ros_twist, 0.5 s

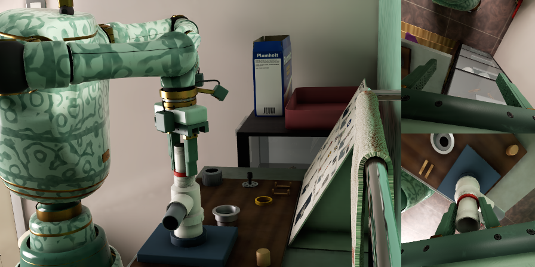R 447 -404 184, 0 -1 -100, 70 -71 0, 39. L 364 192 153, 0 0 -100, 0 100 0, 110. Base. Camera 634 -1375 514, -15 95 -26, 99 14 -6

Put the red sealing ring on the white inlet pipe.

right_twist: {linear: {x: 0.001, y: 0.000, z: -0.002}, angular: {x: 0.00, y: 0.00, z: 0.00}}
right_gripper: {position: 0.050}
left_twist: {linear: {x: 0.000, y: 0.000, z: 0.000}, angular: {x: 0.00, y: 0.00, z: 0.00}}
left_gripper: {position: 0.110}
cmd_vel: {linear: {x: 0.000, y: 0.000}, angular: {z: 0.000}}
